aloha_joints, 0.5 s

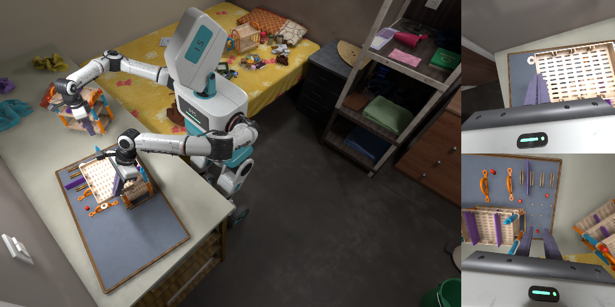R joints 114 52 -98 83 -77 102 44, 500 -341 262, 0 0 -100, -23 -97 0, 27. L joints 129 18 -116 84 -75 66 55, 593 66 308, 47 -6 -88, -12 -99 0, 1. Torso joints 349. Base. Camera 650 701 1218, -44 -41 -80, -70 71 3
[2.249, 0.313, -2.023, 1.472, -1.310, 1.155, 0.953, 0.01, 1.982, 0.914, -1.712, 1.449, -1.346, 1.782, 0.774, 0.21, 0.349, 0.000, 0.000, 0.000]

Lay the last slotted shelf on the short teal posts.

[2.326, 0.158, -1.980, 1.626, -1.291, 1.137, 1.228, 0.00, 1.984, 0.913, -1.712, 1.450, -1.347, 1.783, 0.775, 0.21, 0.348, 0.000, 0.000, 0.000]
